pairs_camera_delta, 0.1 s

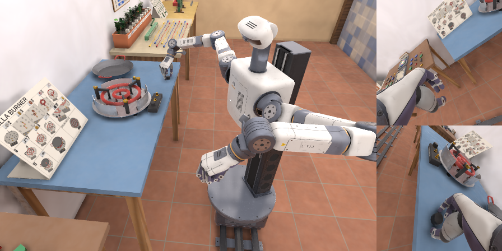R -145 -348 1715, 1 78 63, -59 51 -62, 28, tips 15 17 125, 15 77 126, 6 43 75, -10 40 66, -21 39 60. L 76 163 747, 0 78 63, 100 2 -3, 16, tips 15 -31 124, 24 -62 125, 6 -62 125, -10 -40 66, -21 -39 59. Base. Camera 819, -1 -78 -63

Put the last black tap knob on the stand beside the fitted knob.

R: position x=+0 y=+0 z=+0 rotation rx=+0.0 ry=+0.0 rz=+0.1 grip=-6 thumb thumb_x=+0 thumb_y=+6 thumb_z=+0 index index_x=+0 index_y=-6 index_z=+0 middle middle_x=+0 middle_y=+0 middle_z=+0 ring ring_x=+0 ring_y=+0 ring_z=+0 little little_x=+0 little_y=+0 little_z=+0 | L: position x=+0 y=+0 z=+0 grip=-1 thumb thumb_x=+0 thumb_y=+0 thumb_z=+0 index index_x=+1 index_y=+0 index_z=+0 middle middle_x=+0 middle_y=+0 middle_z=+0 ring ring_x=+0 ring_y=+0 ring_z=+0 little little_x=+0 little_y=+0 little_z=+0 | base forward=+0 left=+0 turn_left=+0.0
